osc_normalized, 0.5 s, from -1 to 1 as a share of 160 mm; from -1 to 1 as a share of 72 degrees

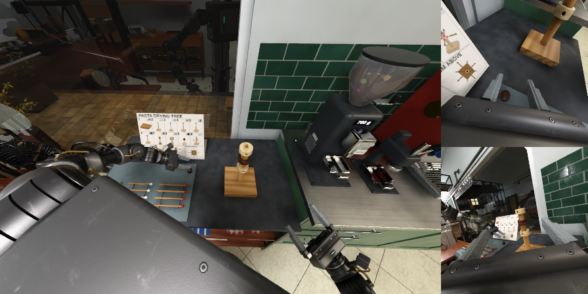R 372 -130 1092, 48 84 24, 87 -50 0, 110. L 462 434 914, 53 -62 -57, -76 -65 1, 49. Base. Camera 119 37 1610, 58 31 -75, 47 -88 0

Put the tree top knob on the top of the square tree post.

[0.000, 0.000, 0.000, 0.000, 0.000, 0.000, -1.00, -0.038, 0.117, -0.207, 0.004, -0.001, 0.011, 0.11, 0.000, 0.000, 0.000]
